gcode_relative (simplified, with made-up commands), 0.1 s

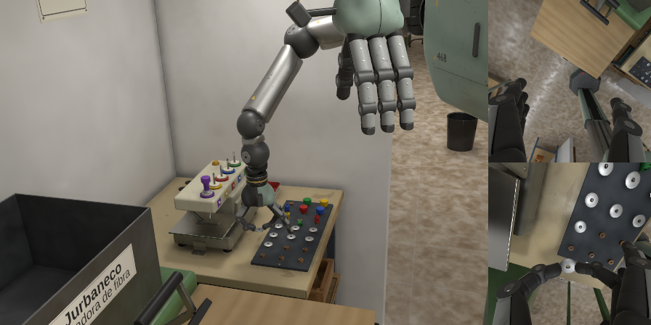R 484 -350 86, 0 0 -100, -100 5 0, 18, tips 0 -21 129, 23 85 142, 0 15 131, -23 85 142. L 443 301 623, 0 0 -100, 0 -100 0, 126, tips 0 76 145, 23 -74 147, 0 -74 147, -23 -74 147. Base. Camera 678 895 803, -12 -92 -37, -99 16 -7

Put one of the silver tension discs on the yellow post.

T1 G91 G1 X3.4 Y-4.0 Z22.2 A0.0 B-0.2 C-2.0 S2.6
